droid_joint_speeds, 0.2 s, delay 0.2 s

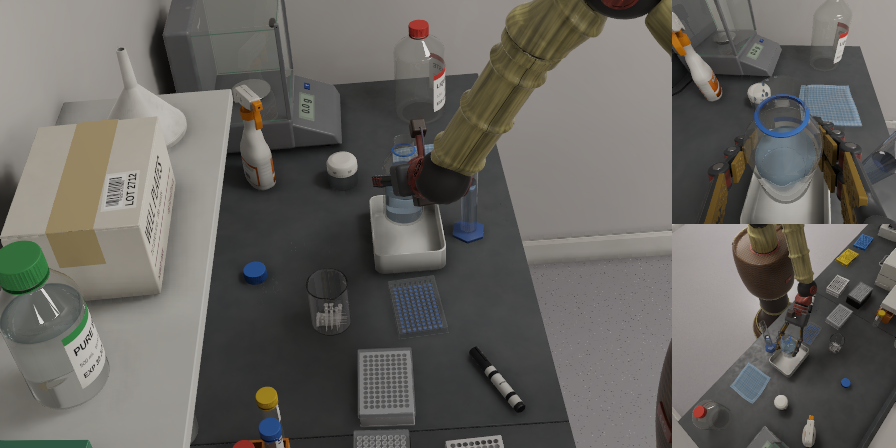R joints 24 34 11 109 74 -41 151, 570 -437 150, 19 -78 -60, -98 -20 -4, 70. Torso joints 324. Camera 629 787 1132, 4 -75 -66, -100 2 -8

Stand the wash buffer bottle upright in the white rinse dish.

[0.00, 0.15, 0.10, -0.10, -0.15, -0.05, 0.20, 0.53, 0.000]
